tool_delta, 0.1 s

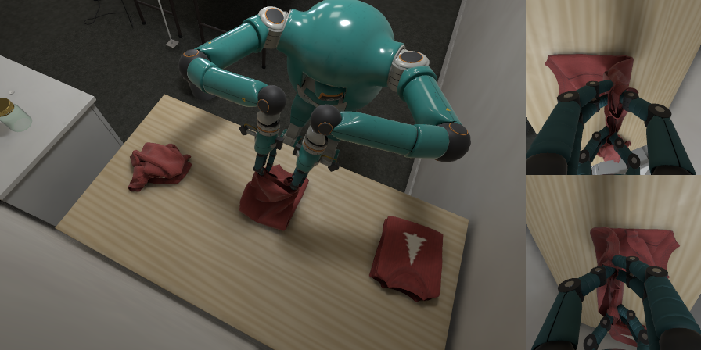R 8 798 413, -8 94 -32, 43 32 84, 0, tips 0 -6 144, 12 6 146, -12 7 146. L 104 795 367, -21 94 -26, -40 -33 -85, 1, tips 0 10 145, 12 -8 146, -12 -9 146. Base. Camera 950, 1 90 44, 100 -1 0

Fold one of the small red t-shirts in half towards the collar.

R501523513505500500500t500507497i500494498m500494498 L502477513495500499499t500491496i500506498m500508497
